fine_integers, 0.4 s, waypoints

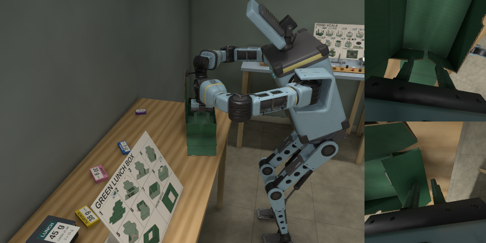R 521 -168 108, 1 -1 -100, 3 -100 1, 26. L 519 110 90, 1 0 -100, -100 -2 -1, 49. Base. Camera 550 1523 904, 4 -87 -50, -100 -4 -2
52118,-16823,10759,31348,492,146,2611,51851,11044,8973,-22357,21964,-146,4904,0,0,0

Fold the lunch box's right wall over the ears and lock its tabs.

52120,-13157,10943,31439,440,-43,6156,51771,11263,7694,-22412,22044,68,5056,-8,24,0
